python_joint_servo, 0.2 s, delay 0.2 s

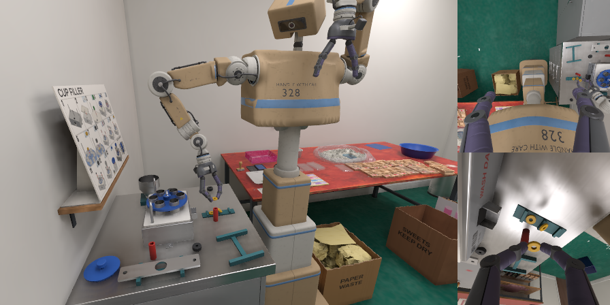R joints -18 85 -72 122 22 -23 -41, 122 -397 955, 34 18 -92, -47 88 0, 18, tips 0 -17 146, 0 17 146. L joints 160 -13 -118 81 -44 73 -71, 284 -16 1440, 0 0 -100, 0 -100 0, 126, tips 0 75 146, 0 -74 147. Torso joints 741. Base. Camera 941 -549 1409, -92 24 -30, 25 97 0
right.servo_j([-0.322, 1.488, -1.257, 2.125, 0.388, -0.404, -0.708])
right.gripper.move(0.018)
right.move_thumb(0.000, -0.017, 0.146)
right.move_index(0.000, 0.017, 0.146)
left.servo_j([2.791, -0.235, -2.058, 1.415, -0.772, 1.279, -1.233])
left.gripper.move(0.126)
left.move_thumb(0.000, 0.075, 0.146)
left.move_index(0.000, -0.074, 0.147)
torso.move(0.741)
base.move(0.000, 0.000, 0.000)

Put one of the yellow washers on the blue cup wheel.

right.servo_j([-0.333, 1.817, -1.278, 2.102, 0.395, -0.109, -0.548])
right.gripper.move(0.003)
right.move_thumb(0.000, -0.012, 0.144)
right.move_index(0.000, 0.009, 0.143)
left.servo_j([2.791, -0.232, -2.056, 1.418, -0.773, 1.277, -1.232])
